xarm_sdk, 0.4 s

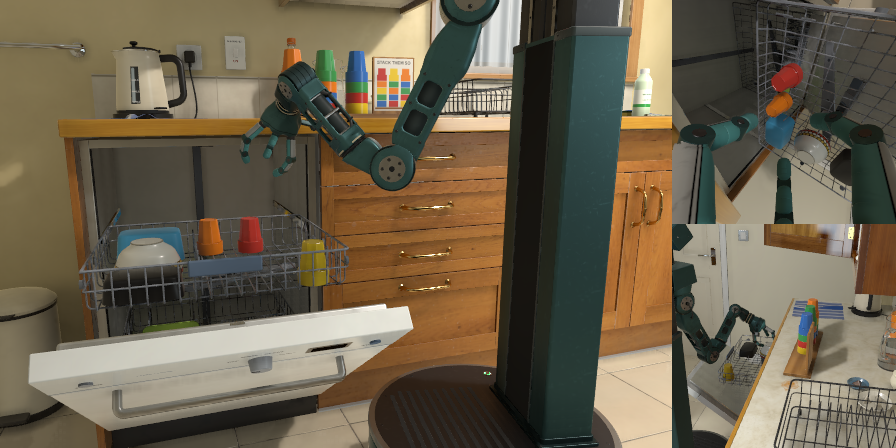R 481 -248 810, 40 -37 -84, 17 93 -33, 69, tips 0 -43 152, 37 22 152, -37 21 152. Base. Camera 440 983 890, -10 -98 -19, -99 11 -1
arm.set_servo_cartesian([481.5, -247.8, 809.8, -158.3, 25.6, 179.4])
arm.set_gripper_position(398)
arm.move_thumb(0.0, -42.9, 152.1)
arm.move_index(37.3, 21.5, 152.2)
arm.move_middle(-37.0, 21.4, 152.2)
base.move(0.0, 0.0, 0.0)

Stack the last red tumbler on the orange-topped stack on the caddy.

arm.set_servo_cartesian([514.6, -303.9, 720.2, -164.0, 24.2, 173.6])
arm.set_gripper_position(397)
arm.move_thumb(0.0, -42.8, 152.1)
arm.move_index(37.3, 21.9, 152.1)
arm.move_middle(-37.0, 21.7, 152.2)
